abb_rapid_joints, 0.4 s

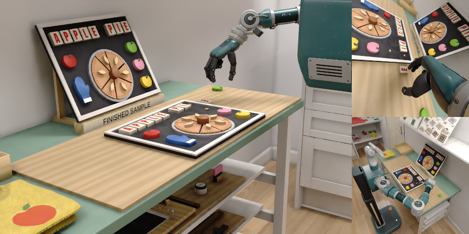R joints 90 71 -98 106 -74 47 151, 512 -216 100, 2 3 -100, 55 83 4, 56, tips 15 11 124, 24 82 126, 7 82 125, -10 40 66, -21 39 60. Torso joints 634. Base. Camera -313 1205 480, 56 -77 -30, -81 -58 -2
MoveAbsJ [90.4,71.1,-97.6,106.0,-73.8,47.1,150.6], vmax, fine, tool0;
g_MoveTo 55.5;
Set_thumb [14.8,11.3,124.5];
Set_index [23.6,82.0,125.6];
Set_middle [6.7,81.7,125.5];
Set_ring [-10.1,40.3,66.2];
Set_little [-21.1,38.7,59.8];
Set_torso [634.0];
Set_base [0.0,0.0,0.0];

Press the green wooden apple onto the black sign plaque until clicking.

MoveAbsJ [88.9,70.6,-95.9,89.6,-73.3,46.8,151.9], vmax, fine, tool0;
g_MoveTo 55.8;
Set_thumb [14.7,11.4,124.5];
Set_index [23.3,82.2,125.6];
Set_middle [6.7,81.6,125.4];
Set_ring [-10.2,40.4,66.2];
Set_little [-20.8,38.6,59.8];
Set_base [0.0,0.1,0.0];
